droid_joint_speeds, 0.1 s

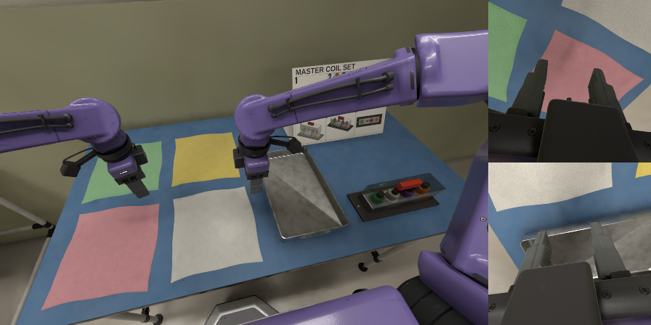R joints 146 24 43 116 -26 -71 -11, 420 -102 163, 0 0 -100, 100 -3 0, 49. L joints 144 34 36 110 -30 -77 -8, 470 189 163, 0 0 -100, -97 -26 0, 51. Torso joints 741. Base. Head -12 50. Camera 125 -16 602, 63 -13 -77, -21 -98 0

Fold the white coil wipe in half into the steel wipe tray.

[-0.10, -0.09, -0.01, 0.05, -0.14, 0.20, 0.04, 0.48, -0.04, -0.02, 0.04, 0.20, -0.15, 0.17, -0.02, 0.46, -0.001, 0.000, 0.000, 0.00, 0.00, 0.00]
